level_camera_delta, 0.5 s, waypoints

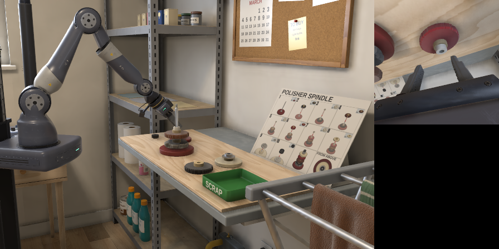R -45 341 1638, 62 76 22, -33 0 94, 60. Base. Camera 1277, 0 21 98, 100 0 0

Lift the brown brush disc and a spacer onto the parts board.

R463439345500530500500 B500500500
